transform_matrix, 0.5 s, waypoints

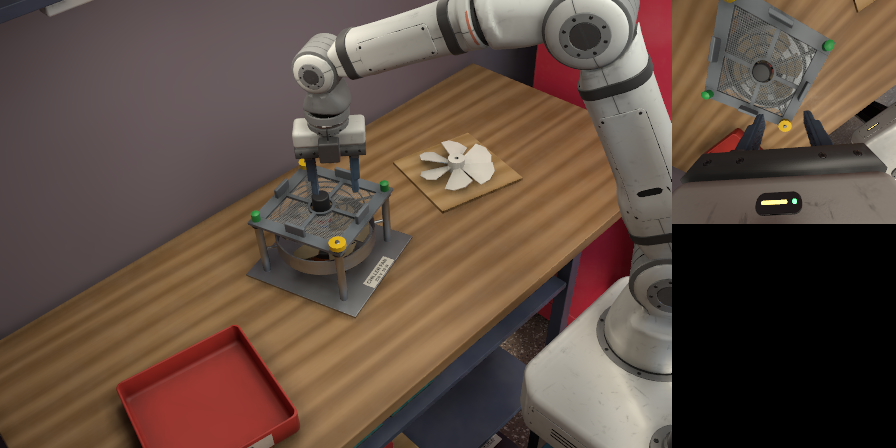R 532 232 226, 0 0 -100, -67 -74 -1, 55. Camera -188 773 941, 60 -44 -66, -66 -75 -9
matrix: 0.741 -0.671 0.003 0.532 -0.671 -0.741 0.004 0.232 -0.001 -0.005 -1.000 0.226; gripper: 0.055

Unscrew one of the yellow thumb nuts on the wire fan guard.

matrix: -0.229 -0.973 0.003 0.508 -0.973 0.229 0.010 0.258 -0.010 -0.001 -1.000 0.196; gripper: 0.042
